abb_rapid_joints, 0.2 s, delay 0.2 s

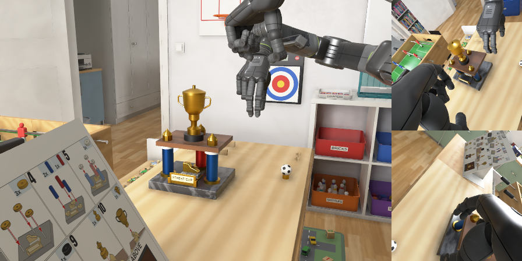R joints 130 85 -107 117 119 -70 -33, 391 -304 947, 0 1 -100, 43 90 0, 71, tips 14 4 124, 23 89 126, 6 89 125, -10 40 66, -22 39 60. L joints 115 24 -73 94 104 -74 19, 450 -45 1079, -12 -7 -99, -50 87 0, 28, tips 16 -17 107, 16 -76 108, 6 -44 74, -10 -40 66, -21 -39 60. Torso joints 188. Base. Camera 596 604 1125, -4 -97 -25, -100 5 0
T_ROB_R: MoveAbsJ [130.4,84.8,-107.3,117.1,118.8,-69.7,-33.0], vmax, fine, tool0;
T_ROB_R: g_MoveTo 70.5;
T_ROB_R: Set_thumb [14.4,3.8,124.3];
T_ROB_R: Set_index [23.3,89.2,125.8];
T_ROB_R: Set_middle [6.4,89.4,125.4];
T_ROB_R: Set_ring [-9.7,40.1,65.9];
T_ROB_R: Set_little [-21.6,39.2,59.8];
T_ROB_L: MoveAbsJ [115.5,23.5,-73.2,94.2,104.3,-73.6,18.8], vmax, fine, tool0;
T_ROB_L: g_MoveTo 27.6;
T_ROB_L: Set_thumb [15.9,-17.2,107.0];
T_ROB_L: Set_index [16.1,-76.0,107.8];
T_ROB_L: Set_middle [6.3,-43.6,73.9];
T_ROB_L: Set_ring [-9.7,-39.9,66.1];
T_ROB_L: Set_little [-21.1,-38.8,59.5];
Set_torso [188.5];
Set_base [0.0,0.0,0.0];

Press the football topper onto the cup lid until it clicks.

T_ROB_R: MoveAbsJ [121.8,96.5,-111.4,127.3,115.8,-66.1,-48.0], vmax, fine, tool0;
T_ROB_R: Set_thumb [14.4,3.2,124.3];
T_ROB_R: Set_index [23.3,89.0,125.8];
T_ROB_R: Set_middle [6.4,88.7,125.4];
T_ROB_R: Set_ring [-9.7,40.1,65.8];
T_ROB_R: Set_little [-21.5,39.2,59.8];
T_ROB_L: MoveAbsJ [115.4,23.5,-73.2,94.1,104.3,-73.7,18.7], vmax, fine, tool0;
T_ROB_L: g_MoveTo 27.5;
T_ROB_L: Set_thumb [15.9,-17.4,107.0];
T_ROB_L: Set_index [16.0,-75.9,107.8];
T_ROB_L: Set_middle [6.3,-43.6,74.0];
T_ROB_L: Set_ring [-9.7,-39.8,66.1];
T_ROB_L: Set_little [-20.9,-38.7,59.6];
Set_base [0.1,0.0,0.0];
